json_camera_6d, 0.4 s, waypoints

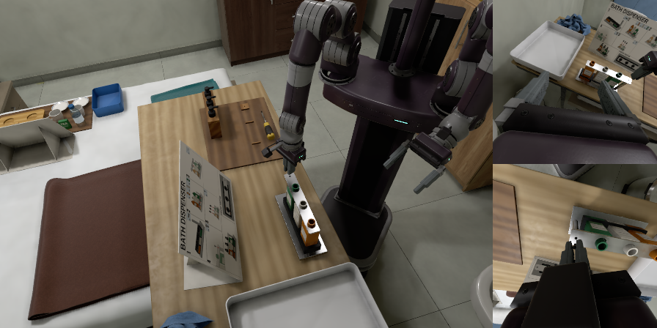R 148 16 1135, 6 64 77, 61 59 -54, 8. L 429 34 904, -68 71 17, -52 -63 58, 94. Base. Camera 1062, -7 -64 -76
{"right": {"position": [0.148, 0.016, 1.135], "rotation": [0.793, -0.498, 0.350, 0.605, 0.586, -0.539], "gripper": 0.008}, "left": {"position": [0.429, 0.034, 0.904], "rotation": [-0.522, -0.302, -0.798, -0.517, -0.632, 0.577], "gripper": 0.094}, "base": [0.000, 0.000, 0.000]}

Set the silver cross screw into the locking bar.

{"right": {"position": [0.151, 0.023, 1.141], "rotation": [0.791, -0.502, 0.350, 0.608, 0.580, -0.543], "gripper": 0.000}, "left": {"position": [0.429, 0.034, 0.904], "rotation": [-0.522, -0.304, -0.797, -0.517, -0.631, 0.579], "gripper": 0.094}, "base": [0.000, 0.000, 0.000]}
